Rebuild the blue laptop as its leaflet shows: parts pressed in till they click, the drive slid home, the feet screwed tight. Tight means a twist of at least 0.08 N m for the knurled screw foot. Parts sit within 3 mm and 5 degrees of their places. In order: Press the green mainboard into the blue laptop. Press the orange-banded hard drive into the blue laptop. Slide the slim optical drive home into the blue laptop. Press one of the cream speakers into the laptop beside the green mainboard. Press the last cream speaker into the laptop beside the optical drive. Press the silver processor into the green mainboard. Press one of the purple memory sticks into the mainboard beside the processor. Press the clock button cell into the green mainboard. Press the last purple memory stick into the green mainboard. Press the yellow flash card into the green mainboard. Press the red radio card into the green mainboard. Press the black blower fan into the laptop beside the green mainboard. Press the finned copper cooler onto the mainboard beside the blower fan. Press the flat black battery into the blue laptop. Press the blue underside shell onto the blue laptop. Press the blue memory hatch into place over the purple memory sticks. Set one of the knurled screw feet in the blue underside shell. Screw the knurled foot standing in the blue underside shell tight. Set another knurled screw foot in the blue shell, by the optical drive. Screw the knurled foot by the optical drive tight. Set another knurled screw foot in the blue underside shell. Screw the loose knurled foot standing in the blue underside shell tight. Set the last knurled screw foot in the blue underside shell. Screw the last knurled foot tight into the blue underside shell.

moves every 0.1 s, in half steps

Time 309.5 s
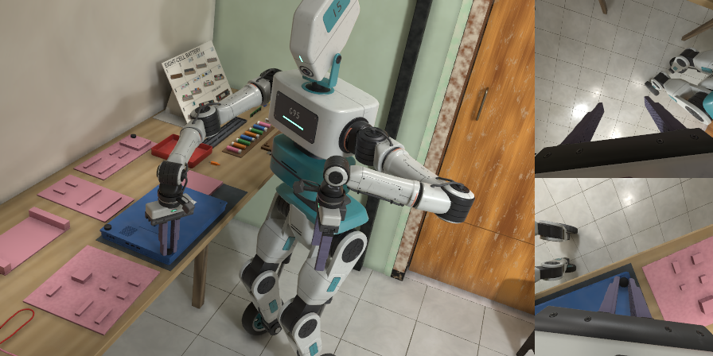C530 R455759578500600500413500451021e471686651 L559728549499600501499499600094e634671542

R499500502500606500500
R499500502500606500500
R499500502500608500500
R499500502500608500500
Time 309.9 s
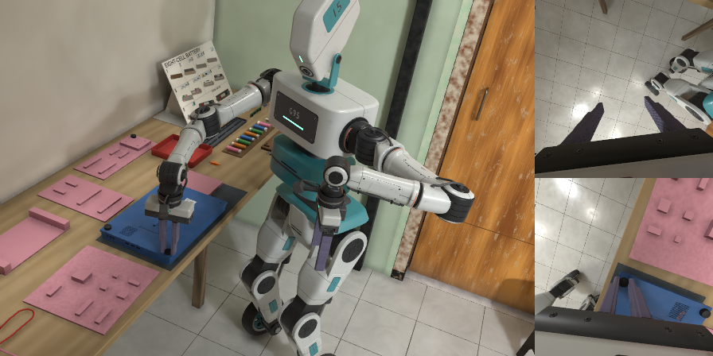C530 R455759578500600500404500529021e471687652 L559728549499600501499499600094e634671542

R499500502500606500500
R500500500500606500500
R498500499500608500500
R498500499500610500500
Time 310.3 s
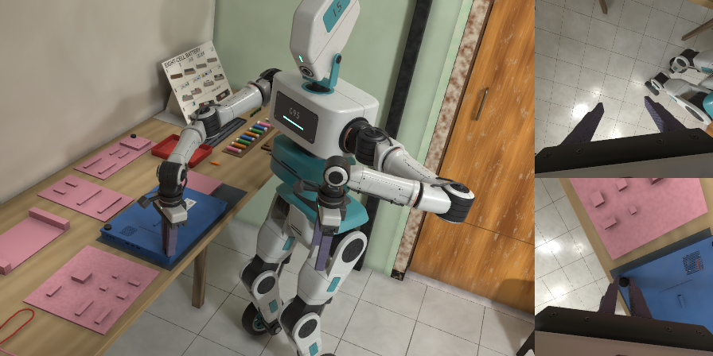C530 R455759578500600500454500589022e472687651 L559728549499600501499499600094e634671542

R498500501500610500500
R499500502500608500500
R499500502500608500500
R500500500500608500500
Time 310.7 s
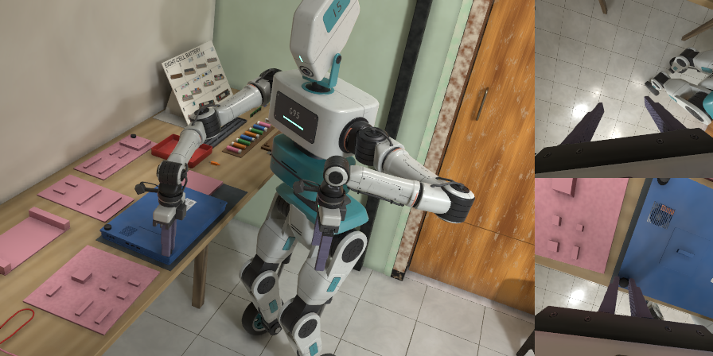C530 R455759578499600499533501594022e471688652 L559728549499600501499499600094e634671542

R500500500500608500500e505510495
R502500501501608498500
R502500499500608500500
R500500500500608500500
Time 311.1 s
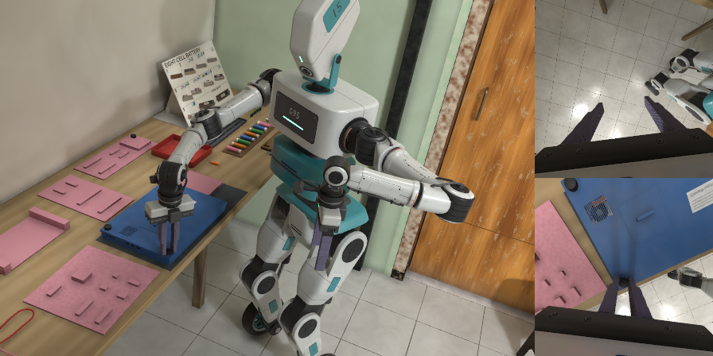C530 R455759578499600500591501542022e472690652 L559728549499600501499499600094e634671542

R501500498500584500500
R498500499500542500500
R498500499500512500500
hold
